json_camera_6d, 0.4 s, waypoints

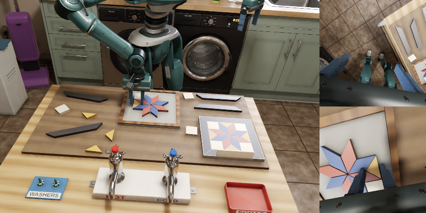R -99 -22 1165, -6 79 61, -100 -6 -1, 35. L 398 -370 1223, -5 79 61, -72 40 -57, 110. Base. Camera 1546, 5 -79 -61
{"right": {"position": [-0.099, -0.022, 1.165], "rotation": [-0.033, 0.612, -0.790, -0.998, -0.065, -0.009], "gripper": 0.035}, "left": {"position": [0.398, -0.370, 1.223], "rotation": [0.693, 0.472, -0.545, -0.719, 0.395, -0.572], "gripper": 0.110}, "base": [0.000, 0.000, 0.000]}

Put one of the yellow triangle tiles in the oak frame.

{"right": {"position": [-0.100, -0.027, 1.158], "rotation": [-0.033, 0.612, -0.790, -0.998, -0.065, -0.009], "gripper": 0.035}, "left": {"position": [0.398, -0.370, 1.223], "rotation": [0.693, 0.472, -0.545, -0.719, 0.395, -0.572], "gripper": 0.110}, "base": [0.000, 0.000, 0.000]}
